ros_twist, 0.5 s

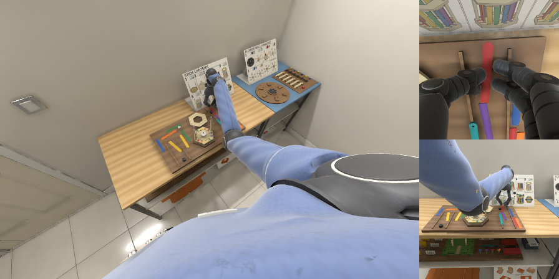R 969 -348 61, -1 0 -100, 16 -99 0, 8, tips 0 -16 176, 15 15 178, -15 15 178. Base. Head -20 55. Camera 126 -30 879, 53 -19 -82, -34 -94 0

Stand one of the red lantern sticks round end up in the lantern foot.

twist: {linear: {x: 0.000, y: -0.001, z: -0.026}, angular: {x: 0.00, y: 0.00, z: 0.00}}
gripper: {position: 0.008}
thumb: {thumb_x: 0.000, thumb_y: 0.000, thumb_z: 0.000}
index: {index_x: 0.000, index_y: 0.000, index_z: 0.000}
middle: {middle_x: 0.000, middle_y: 0.000, middle_z: 0.000}
cmd_vel: {linear: {x: 0.000, y: 0.000}, angular: {z: 0.000}}
head: {pan: 0.00, tilt: 0.00}
